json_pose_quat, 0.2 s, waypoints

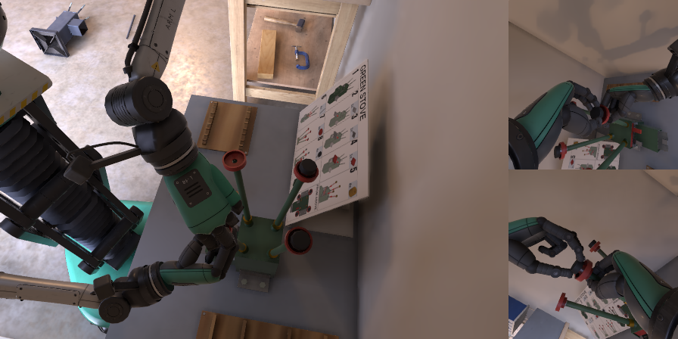R 493 113 347, -8 98 18, 99 6 8, 0, tips 17 47 122, 23 53 125, 6 44 122, -10 43 56, -22 42 51. L 493 87 402, 8 19 -98, -90 44 2, 19, tips 15 -31 124, 24 -64 125, 5 -65 125, -10 -40 62, -21 -40 56. Base. Camera 633 -28 883, -26 42 -87, 84 55 2
{"right": {"position": [0.493, 0.113, 0.347], "rotation": [0.542, -0.415, -0.488, -0.544], "gripper": 0.000, "thumb": [0.017, 0.047, 0.122], "index": [0.023, 0.053, 0.125], "middle": [0.006, 0.044, 0.122], "ring": [-0.010, 0.043, 0.056], "little": [-0.022, 0.042, 0.051]}, "left": {"position": [0.493, 0.087, 0.402], "rotation": [0.083, -0.524, 0.845, 0.062], "gripper": 0.019, "thumb": [0.015, -0.031, 0.124], "index": [0.024, -0.064, 0.125], "middle": [0.005, -0.065, 0.125], "ring": [-0.010, -0.040, 0.062], "little": [-0.021, -0.040, 0.056]}, "base": [0.000, 0.000, 0.000]}

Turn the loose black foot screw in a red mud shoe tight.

{"right": {"position": [0.496, 0.104, 0.344], "rotation": [0.542, -0.417, -0.485, -0.546], "thumb": [0.021, 0.081, 0.100], "index": [0.018, 0.027, 0.111], "middle": [0.004, 0.035, 0.116], "ring": [-0.010, 0.044, 0.055], "little": [-0.021, 0.041, 0.052]}, "left": {"position": [0.495, 0.084, 0.403], "rotation": [0.067, -0.354, 0.930, 0.076], "gripper": 0.005, "thumb": [0.019, -0.066, 0.108], "index": [0.021, -0.045, 0.118], "middle": [0.005, -0.047, 0.117], "ring": [-0.010, -0.040, 0.060], "little": [-0.021, -0.040, 0.054]}, "base": [0.000, 0.000, 0.001]}
